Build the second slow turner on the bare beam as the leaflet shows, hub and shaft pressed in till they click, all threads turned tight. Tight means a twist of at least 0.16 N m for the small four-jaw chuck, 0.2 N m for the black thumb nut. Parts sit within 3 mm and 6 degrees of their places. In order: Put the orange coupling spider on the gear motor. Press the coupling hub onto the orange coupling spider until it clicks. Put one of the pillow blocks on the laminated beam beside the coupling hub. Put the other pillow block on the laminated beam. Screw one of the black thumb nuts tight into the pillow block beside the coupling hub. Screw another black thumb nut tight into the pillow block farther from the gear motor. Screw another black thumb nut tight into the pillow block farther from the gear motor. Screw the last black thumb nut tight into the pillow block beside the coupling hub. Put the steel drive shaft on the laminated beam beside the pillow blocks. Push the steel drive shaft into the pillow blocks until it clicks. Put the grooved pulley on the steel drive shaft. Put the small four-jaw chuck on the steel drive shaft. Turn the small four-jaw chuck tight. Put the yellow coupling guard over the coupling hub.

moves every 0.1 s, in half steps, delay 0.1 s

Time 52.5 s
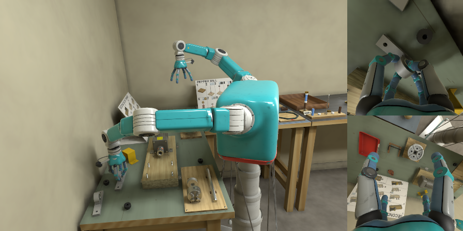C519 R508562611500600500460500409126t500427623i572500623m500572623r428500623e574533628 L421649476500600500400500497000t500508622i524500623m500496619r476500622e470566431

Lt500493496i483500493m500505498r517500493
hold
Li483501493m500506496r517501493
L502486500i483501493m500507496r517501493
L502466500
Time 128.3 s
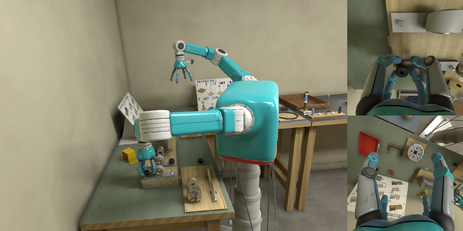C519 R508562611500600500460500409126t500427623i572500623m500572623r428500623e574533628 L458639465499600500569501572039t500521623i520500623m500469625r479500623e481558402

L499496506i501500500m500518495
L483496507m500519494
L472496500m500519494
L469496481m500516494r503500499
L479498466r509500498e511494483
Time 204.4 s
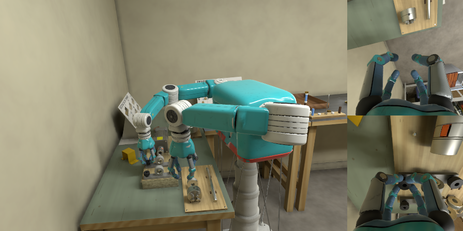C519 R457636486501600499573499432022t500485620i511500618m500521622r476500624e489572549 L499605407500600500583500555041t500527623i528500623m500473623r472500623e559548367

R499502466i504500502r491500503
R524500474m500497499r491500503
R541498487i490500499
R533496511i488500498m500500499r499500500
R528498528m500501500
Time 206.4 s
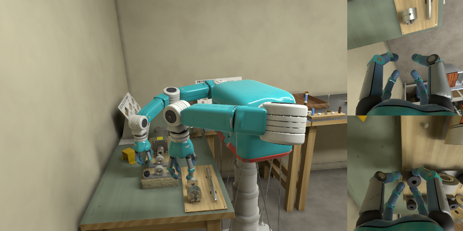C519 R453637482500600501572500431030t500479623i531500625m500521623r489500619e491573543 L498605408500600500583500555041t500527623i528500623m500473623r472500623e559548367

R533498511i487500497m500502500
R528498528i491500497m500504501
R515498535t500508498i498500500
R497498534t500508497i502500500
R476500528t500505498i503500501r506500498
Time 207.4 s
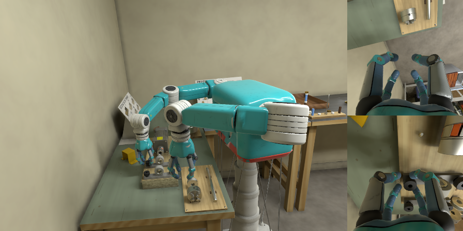C519 R454637486500600500573499431039t500479623i521500623m500531625r480500623e489573546 L499605408500600500583500555041t500527623i528500623m500473623r472500623e559548367

R534496473m500490497r497500501
R546498484i489500497m500497499
R533498509i487500497m500502501
R528500528i491500497
R517498536t500507498i496500499m500503501
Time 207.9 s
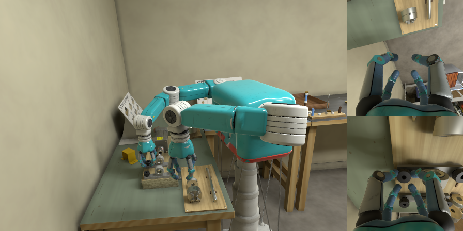C519 R457637481499600500572501431033t500472625i522500623m500519622r478500623e490572546 L498605407500600500583500555041t500527623i528500623m500473623r472500623e559548367

R499496534t500508498i501500501
R476500528i503500501r506500498
R460502519t500500499i503500501r511500497
R464500493t500498500r512500496
R470498473r506500498
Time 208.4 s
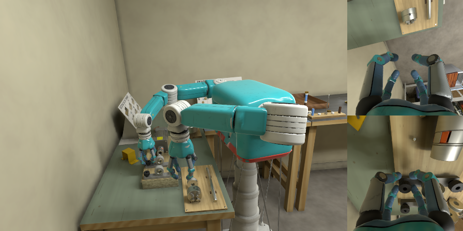C519 R456637488500600500573499431034t500480623i521500623m500528625r475500624e488571552 L498605408500600500583500555041t500527623i528500623m500473623r472500623e559548367

R487498463m500488497r501500500
R509498465m500487497r498500501
R532496473m500490497
R546498484i489500497m500497499
R535498509i487500496m500502500
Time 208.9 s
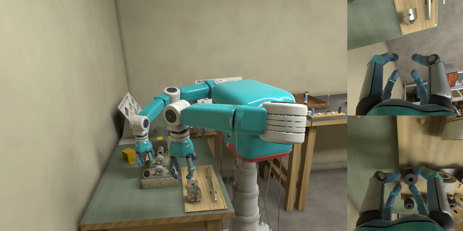C519 R454637482500600500572500431029t500479623i532500625m500520623r480500623e491573543 L498605408500600500583500555041t500527623i528500623m500473623r472500623e559548367

R528500528i491500497m500504501
R515498535t500508498i497500499
R497496534t500508498i502500501
R476500528
R462502519t500501500r510500497
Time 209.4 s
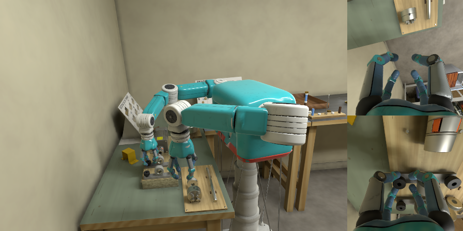C519 R459637485499600499573500431030t500478623i519500622m500521623r471500625e488571552 L498605407500600500583500555041t500527623i528500623m500473623r472500623e559548367

R466500495t500498500r511500497
R470498473m500493499
R485500463m500488497r501500500
R509498465m500487497r498500501
R534496473m500490497
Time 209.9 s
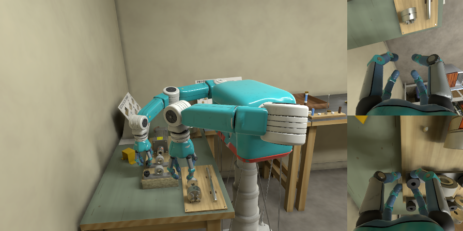C519 R452638483500600500572500431035t500478623i527500624m500526624r481500622e490573544 L498605407500600500583500555041t500527623i528500623m500473623r472500623e559548367

R546498484i489500498m500497500
R533498509i488500497m500502500
R528500528i491500497m500503501
R517498536t500507499i496500499m500503501
R501496534t500508499i501500501
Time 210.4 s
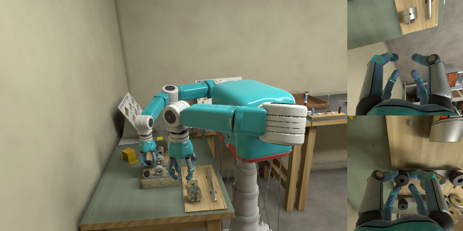C519 R459638483499600500572501431034t500473624i520500622m500520623r478500623e489571548 L498605408500600500583500555041t500527623i528500623m500473623r472500623e559548367

R492500527t500505499i503500501m500501500r506500498
Rt500501500r511500497
Rt500498500r514500496
Ri501500500r515500496
R503498506r517500495
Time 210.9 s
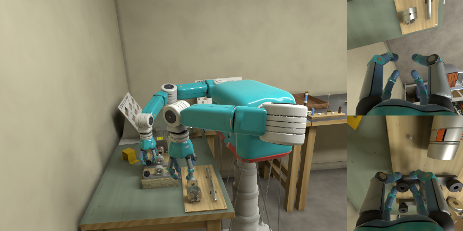C519 R458637487499600499572500431029t500480623i521500623m500522623r469500625e487571553 L498605407500600500583500555041t500527623i528500623m500473623r472500623e559548367

R489500507r518500494
R473500506r519500494
R469498491r517500494
R470498475m500492498r513500495
R487500465m500487497
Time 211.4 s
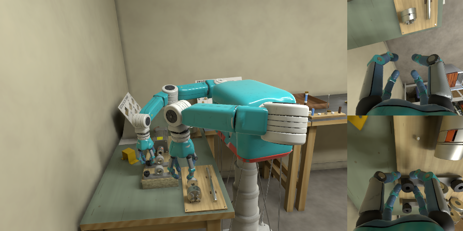C519 R454637487500600500572499431040t500478623i521500623m500532625r484500621e488572549 L499605408500600500583500555041t500527623i528500623m500473623r472500623e559548367

R509498463m500486496r495500502
R532496473m500490497r490500504
R546498484i489500498m500497499r490500504
R535498509i487500497m500502501
R528500528i491500497m500504501r497500501
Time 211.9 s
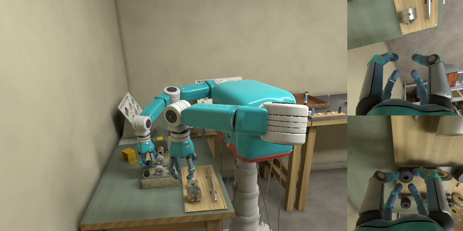C519 R457637480499600500572501431030t500475624i526500624m500518622r482500622e490572544 L498605407500600500583500555041t500527623i528500623m500473623r472500623e559548367

R517498536t500507498i496500498
R499496534t500508498i501500500m500502501
R476500528i503500501
R460502521t500501499r510500497
R466500495t500498500i502500501r511500497
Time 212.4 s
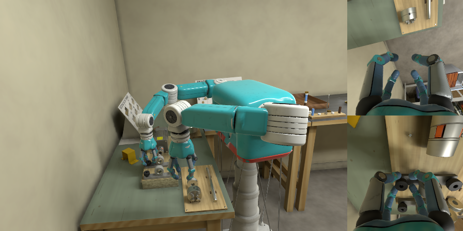C519 R457638487499600500572500431029t500480623i520500622m500522623r471500625e488571552 L498605407500600500583500555041t500527623i528500623m500473623r472500623e559548367

R470498473m500493498
R485500463m500488497r501500500
R509498465m500487496r498500500
R534496473m500490497r498500501
R546498484i489500497m500497499
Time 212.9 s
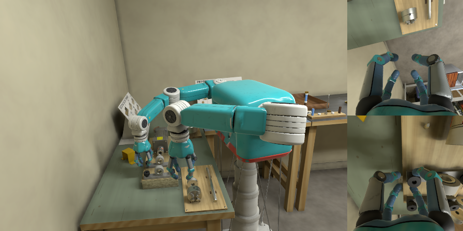C519 R452638482500600501572500431030t500478623i531500625m500522623r480500623e491574543 L498605408500600500583500555041t500527623i528500623m500473623r472500623e559548367

R533498509i487500497m500502501
R528498528t500504499i491500497
R517498538t500507499i496500499m500503501
R499496534t500508499i501500501
R476500528t500504499i503500501r506500498
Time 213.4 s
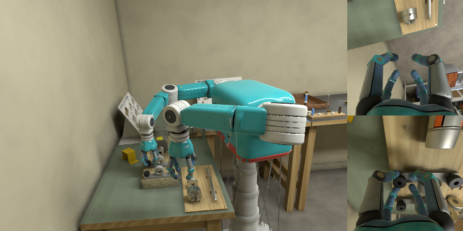C519 R459638484499600500572500431033t500475624i519500622m500520623r475500624e488571550 L498605408500600500583500555041t500527623i528500623m500473623r472500623e559548367

R458502521t500500499r510500497
R464500495t500498500r511500496
R470498473m500493498r506500498
R485498463m500487497r501500500
R509498465m500487496r498500501
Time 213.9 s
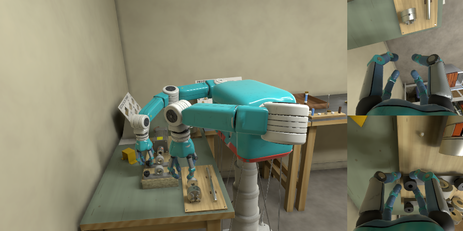C519 R453638485500600500573500431039t500479623i522500623m500530625r480500622e489573546 L499605407500600500583500555041t500527623i528500623m500473623r472500623e559548367

R534496473m500490497
R546496484i489500498m500496499
R535496509i487500497m500502501
R528498528i491500497
R515498537t500508498i498500499m500503501
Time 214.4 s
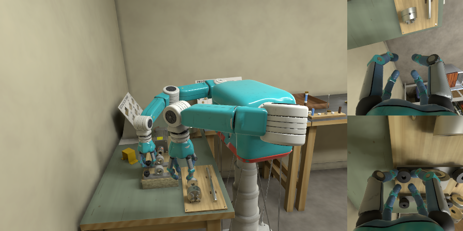C519 R458638481499600500572501431033t500472625i522500623m500518622r479500623e490572546 L498605407500600500583500555041t500527623i528500623m500473623r472500623e559548367

R497496534t500508497i502500500
R476500528t500505498i503500501r506500498
R460500521t500501500r511500497
R464498495t500498501r511500497
R468498473r507500498
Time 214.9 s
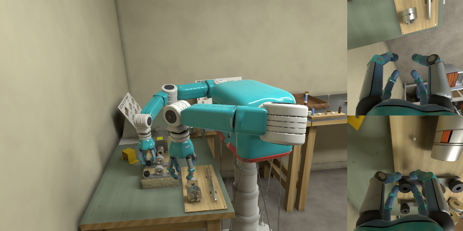C519 R456638488500600500573499431034t500481622i521500623m500528625r475500624e488571552 L498605408500600500583500555041t500527623i528500623m500473623r472500623e559548367

R485500463m500488497r501500500
R509498465m500487496r498500501
R535496471m500490497
R546498482498498500500i490500497m500495498
R521496508500486500500i487500497m500501501
